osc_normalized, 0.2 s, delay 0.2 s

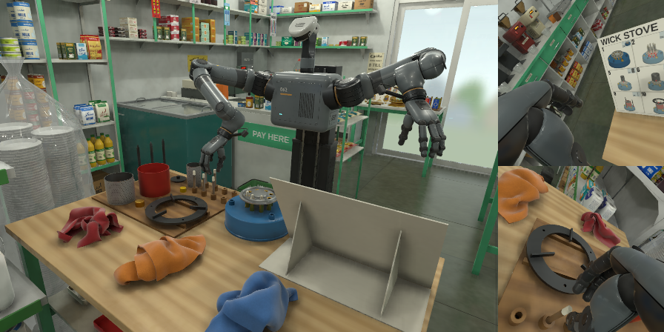R 511 -158 140, 0 0 -100, 93 -37 0, 24, tips 17 27 123, 25 67 125, 6 67 125, -13 40 66. L 399 522 332, 0 0 -100, -70 -71 0, 96, tips 17 13 122, 29 -106 123, 6 -107 125, -18 -107 121. Camera 1417 636 579, -78 -53 -33, -57 82 2

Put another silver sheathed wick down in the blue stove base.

[0.002, 0.001, -0.033, 0.000, 0.000, 0.000, 0.69, 0.000, 0.013, 0.000, -0.001, -0.016, 0.000, 0.000, -0.016, 0.000, 0.000, 0.000, 0.000, 0.000, 0.000, 0.000, 0.000, 0.000, 0.000, -1.00, 0.000, 0.000, 0.000, 0.000, 0.000, 0.000, 0.000, 0.000, 0.000, 0.000, 0.000, 0.000]
